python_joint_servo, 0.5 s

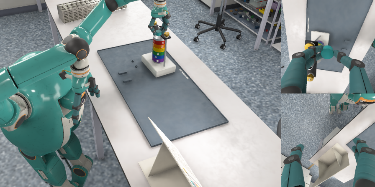R joints -13 146 62 97 -36 99 141, 319 -192 367, 0 0 -100, 1 100 0, 126, tips 0 -75 146, 12 74 147, -12 74 147. L joints 125 102 -91 83 -72 113 -121, 378 515 300, 0 -1 -100, -63 -77 1, 25, tips 0 21 145, 12 -21 147, -12 -21 146. Torso joints 474. Base. Camera 750 -881 1108, -24 72 -65, 95 32 1
right.servo_j([-0.223, 2.547, 1.085, 1.695, -0.626, 1.734, 2.459])
right.gripper.move(0.126)
right.move_thumb(0.000, -0.075, 0.146)
right.move_index(0.012, 0.074, 0.147)
right.move_middle(-0.012, 0.074, 0.147)
left.servo_j([2.189, 1.781, -1.596, 1.446, -1.253, 1.965, -2.111])
left.gripper.move(0.025)
left.move_thumb(0.000, 0.021, 0.145)
left.move_index(0.012, -0.021, 0.147)
left.move_middle(-0.012, -0.021, 0.146)
torso.move(0.474)
base.move(0.000, 0.000, 0.000)

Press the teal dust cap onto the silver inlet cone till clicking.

right.servo_j([-0.217, 2.546, 1.087, 1.695, -0.626, 1.737, 2.461])
left.servo_j([2.556, 1.811, -1.996, 1.187, -1.357, 2.017, -2.285])
left.gripper.move(0.010)
left.move_thumb(0.000, 0.004, 0.139)
left.move_index(0.012, -0.006, 0.142)
left.move_middle(-0.012, -0.008, 0.142)
torso.move(0.473)
